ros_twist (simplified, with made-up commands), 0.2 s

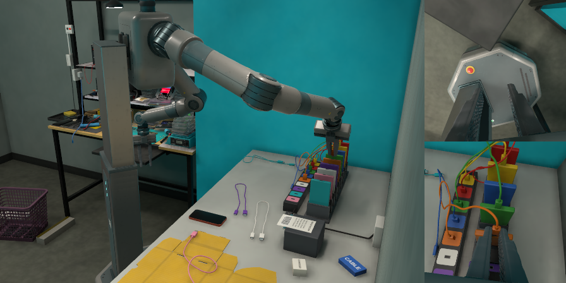R 658 -490 1012, 43 36 -83, 64 -77 0, 12. L 85 328 736, -4 -23 -97, 99 -16 0, 40. Base. Camera -393 -1644 1605, 38 86 -35, 91 -41 0

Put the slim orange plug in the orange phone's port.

right_twist: {linear: {x: -0.002, y: 0.000, z: -0.028}, angular: {x: 0.00, y: 0.00, z: 0.00}}
right_gripper: {position: 0.000}
left_twist: {linear: {x: 0.000, y: 0.000, z: 0.000}, angular: {x: 0.00, y: 0.00, z: 0.00}}
left_gripper: {position: 0.040}
cmd_vel: {linear: {x: 0.000, y: 0.000}, angular: {z: 0.00}}
